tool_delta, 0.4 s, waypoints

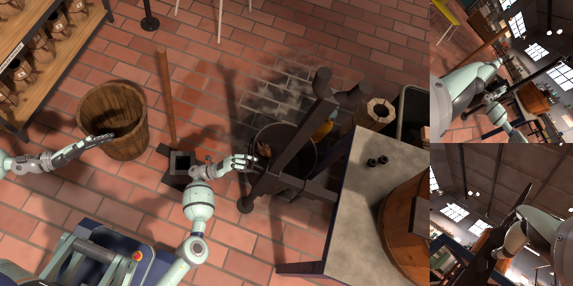R 214 1081 372, 99 7 -9, 8 -98 17, 42, tips 14 8 124, 17 85 126, 6 44 68, -10 42 60. L -309 918 311, 89 0 -45, -45 -3 -89, 28, tips 55 -104 75, 26 -140 101, 5 -154 102, -18 -145 97. Camera 1719, 6 92 39, 100 -7 0

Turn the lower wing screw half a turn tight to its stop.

R502500492500500500498t501501501i498498500m500499506r500498506 L500500500500500500501t500500500i501498497m500500500r500500500
